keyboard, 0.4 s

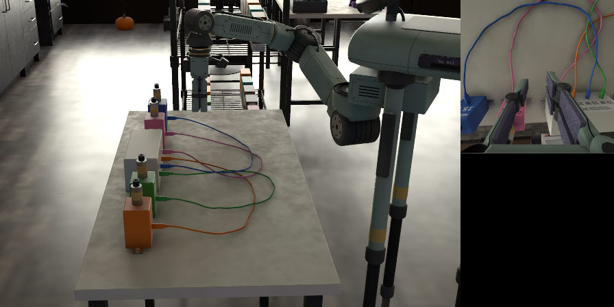R -90 632 1817, -1 100 -7, 4 -7 -100, 30. Base. Camera 793, 0 40 92, 100 0 0

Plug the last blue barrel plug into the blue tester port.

> a4 f9 s93 k2
